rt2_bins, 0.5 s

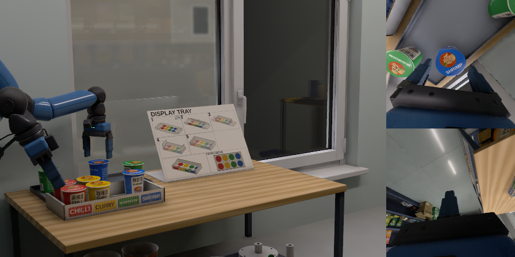R 347 -261 1023, 44 0 -90, 0 100 0, 0. L 531 477 938, 0 0 -100, -76 65 0, 88. Base. Camera 290 -1612 1357, 28 95 -16, 96 -29 -2

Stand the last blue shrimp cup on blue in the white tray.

0 128 128 128 128 128 128 255 128 128 114 128 128 128 15 128 128 128
